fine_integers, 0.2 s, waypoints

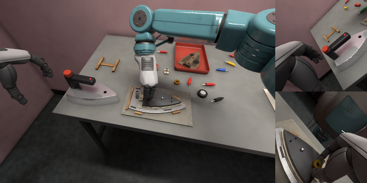R 487 -73 849, 0 0 -100, -100 9 0, 9, tips 15 30 124, 15 63 125, 6 44 72. L 480 245 938, 0 0 -100, -96 29 0, 84, tips 15 3 124, 24 -96 125, 7 -97 125. Base. Camera 214 -8 1202, 63 -7 -77, -10 -99 0
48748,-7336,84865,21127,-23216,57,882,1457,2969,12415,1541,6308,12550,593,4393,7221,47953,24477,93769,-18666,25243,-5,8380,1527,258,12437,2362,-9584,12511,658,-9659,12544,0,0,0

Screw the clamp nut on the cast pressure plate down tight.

48835,-7479,84876,15982,-27076,150,0,1730,4546,11970,1804,4696,12002,593,4393,6921,47968,24447,93776,-18664,25243,1,8386,1522,327,12446,2368,-9588,12508,653,-9681,12509,-9,-12,0
